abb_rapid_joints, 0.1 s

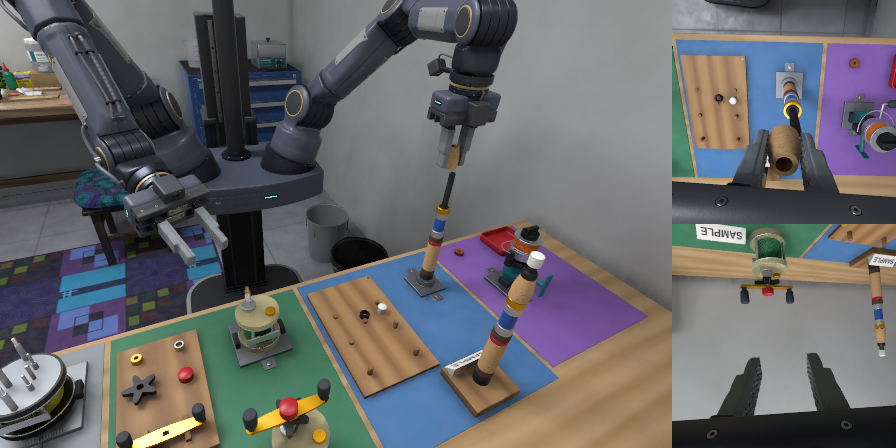R joints 6 29 7 115 -35 -28 0, 598 -112 252, 83 43 -34, -46 89 0, 42. L joints 22 33 36 61 -39 94 9, 543 336 319, 0 0 -100, -2 100 0, 28. Torso joints 495. Base. Camera 1049 -100 583, -77 32 -56, 35 93 6
T_ROB_R: MoveAbsJ [5.9,29.0,6.6,114.5,-35.2,-28.0,0.2], vmax, fine, tool0;
T_ROB_R: g_MoveTo 41.7;
T_ROB_L: MoveAbsJ [22.2,33.3,35.6,60.9,-39.0,93.7,8.8], vmax, fine, tool0;
T_ROB_L: g_MoveTo 27.8;
Set_torso [495.2];
Set_base [0.0,0.0,0.0];

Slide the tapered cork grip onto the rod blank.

T_ROB_L: MoveAbsJ [23.0,33.3,35.2,60.1,-39.1,93.7,7.2], vmax, fine, tool0;
T_ROB_L: g_MoveTo 0.4;
Set_base [-0.1,0.0,0.0];
